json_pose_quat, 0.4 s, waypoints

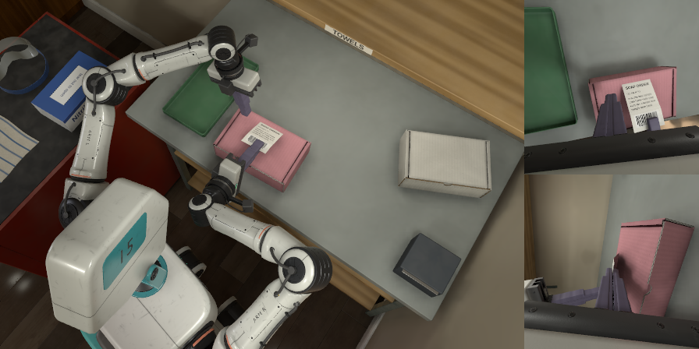R 493 93 120, 91 24 -34, -33 -9 -94, 0. L 543 193 125, 5 -20 -98, 25 -95 20, 0. Base. Camera 145 -285 1204, 26 27 -93, 72 -69 0
{"right": {"position": [0.493, 0.093, 0.120], "rotation": [0.455, -0.650, 0.498, -0.350], "gripper": 0.000}, "left": {"position": [0.543, 0.193, 0.125], "rotation": [0.102, 0.987, 0.127, 0.013], "gripper": 0.000}, "base": [0.000, 0.000, 0.000]}

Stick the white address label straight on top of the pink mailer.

{"right": {"position": [0.482, 0.089, 0.095], "rotation": [0.455, -0.650, 0.499, -0.350]}, "left": {"position": [0.560, 0.140, 0.114], "rotation": [0.072, 0.989, 0.127, 0.009]}}
